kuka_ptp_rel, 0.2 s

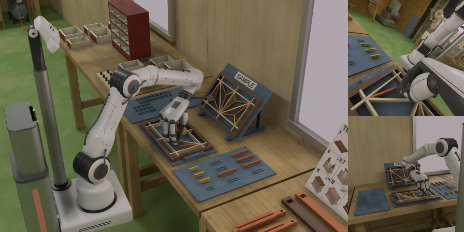R joints -24 29 85 -63 145 121, 472 134 37, -10 -12 -99, -89 -44 14, 0, tips 22 57 176, 33 78 178, 9 78 177, -15 61 79, -31 60 72. Torso joints 329. Base. Camera -160 -1535 1233, 30 80 -51, 93 -36 -2

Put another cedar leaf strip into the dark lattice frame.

PTP_REL {A1 0.93, A2 0.34, A3 0.09, A4 1.90, A5 -1.10, A6 -1.06}
GRIP(0.4)
